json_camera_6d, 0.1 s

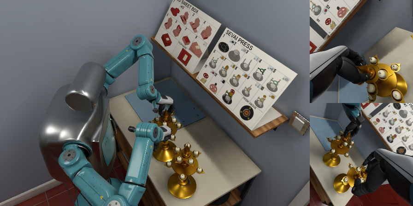R 31 180 1144, 1 71 71, 66 -54 53, 30, tips 15 15 107, 16 78 107, 6 43 74. L 58 54 1358, 1 70 71, -85 38 -37, 26, tips 16 -25 125, 24 -66 125, 6 -65 126. Base. Camera 1347, -1 -71 -71
{"right": {"position": [0.031, 0.180, 1.144], "rotation": [-0.753, -0.462, 0.470, 0.659, -0.536, 0.528], "gripper": 0.030, "thumb": [0.015, 0.015, 0.107], "index": [0.016, 0.078, 0.107], "middle": [0.006, 0.043, 0.074]}, "left": {"position": [0.058, 0.054, 1.358], "rotation": [0.531, 0.598, -0.600, -0.847, 0.382, -0.369], "gripper": 0.026, "thumb": [0.016, -0.025, 0.125], "index": [0.024, -0.066, 0.125], "middle": [0.006, -0.065, 0.126]}, "base": [0.000, 0.000, 0.000]}

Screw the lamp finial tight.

{"right": {"position": [0.031, 0.179, 1.144], "rotation": [-0.753, -0.461, 0.470, 0.658, -0.536, 0.529], "gripper": 0.030, "thumb": [0.016, 0.015, 0.107], "index": [0.016, 0.078, 0.107], "middle": [0.006, 0.044, 0.074]}, "left": {"position": [0.058, 0.054, 1.358], "rotation": [0.175, 0.697, -0.696, -0.984, 0.131, -0.117], "gripper": 0.009, "thumb": [0.016, -0.043, 0.120], "index": [0.023, -0.061, 0.124], "middle": [0.006, -0.059, 0.123]}, "base": [0.000, 0.000, 0.000]}
